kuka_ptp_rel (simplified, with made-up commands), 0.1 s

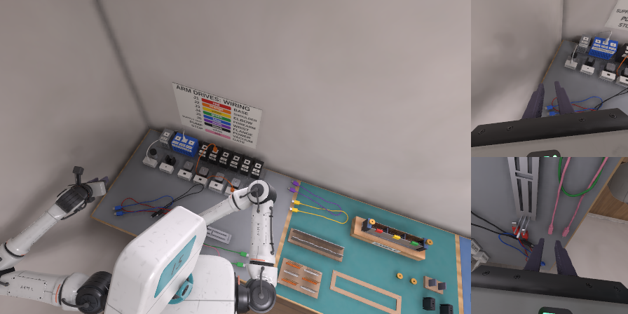R joints 98 7 -120 117 -131 37 -119, 329 133 63, 16 55 -82, -96 29 0, 27. L joints 127 87 -108 131 -108 79 55, 465 384 280, 63 11 -77, 17 -98 0, 27. Torso joints 388. Base. Camera 4 -145 1274, 51 -2 -86, 1 -100 3

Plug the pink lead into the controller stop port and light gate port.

R: PTP_REL {A1 -0.72, A2 -0.24, A3 -0.13, A4 -0.23, A5 -0.91, A6 0.58, A7 0.47}
